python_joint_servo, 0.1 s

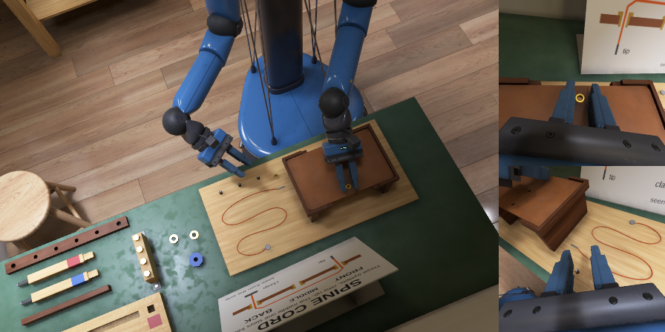R joints 45 1 93 56 -87 96, 480 -350 131, 64 53 -56, 64 -77 0, 28. L joints -37 21 68 -33 -43 -138, 639 -108 131, 80 -14 -59, -18 -98 0, 23. Torso joints 769. Base. Camera 997 -394 1375, -38 5 -92, 36 93 -10
right.servo_j([0.777, 0.011, 1.628, 0.973, -1.525, 1.679])
right.gripper.move(0.028)
left.servo_j([-0.653, 0.366, 1.182, -0.575, -0.753, -2.405])
left.gripper.move(0.023)
torso.move(0.769)
base.move(0.000, 0.000, 0.000)

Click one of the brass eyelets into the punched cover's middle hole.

right.servo_j([0.777, 0.011, 1.629, 0.973, -1.525, 1.680])
left.servo_j([-0.653, 0.359, 1.208, -0.565, -0.769, -2.421])
left.gripper.move(0.028)
